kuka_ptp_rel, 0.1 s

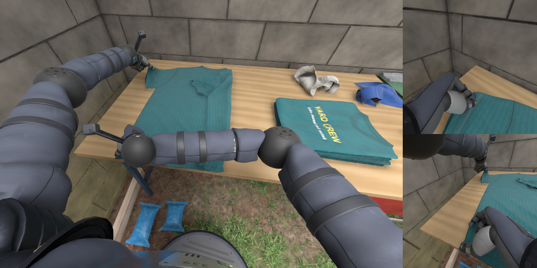R joints 75 -20 -94 91 -152 66 -58, 345 358 825, -14 63 -76, 98 22 0, 26, tips 15 18 124, 15 75 125, 6 44 75, -10 40 66, -21 39 59. L joints 91 38 -110 36 82 -30 86, 817 479 851, 57 -33 -75, -50 -87 0, 0, tips 17 -39 125, 16 -52 126, 6 -45 63, -10 -43 56, -22 -42 51. Torso joints 540. Base. Head 15 50. Camera 125 20 1247, 62 17 -77, 26 -97 0

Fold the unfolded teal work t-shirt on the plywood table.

R: PTP_REL {A1 -0.26, A2 -0.01, A3 -0.34, A4 -0.20, A5 -0.32, A6 -0.28, A7 0.16}
L: GRIP(0.1)
